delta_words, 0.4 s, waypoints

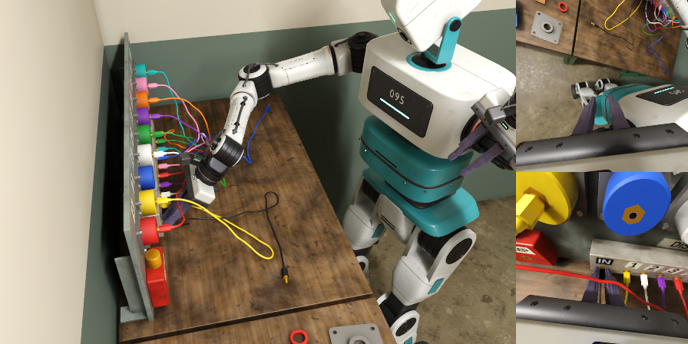R -235 886 840, -63 77 -13, -21 0 98, 12. L 421 614 742, -23 91 34, -48 -41 77, 28. Base. Camera 953, 0 65 76, 100 0 0

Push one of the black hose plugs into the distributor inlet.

R right 1 up 2 near 1 tipnear 1 tipleft 1 open 15 L right 0 open 1
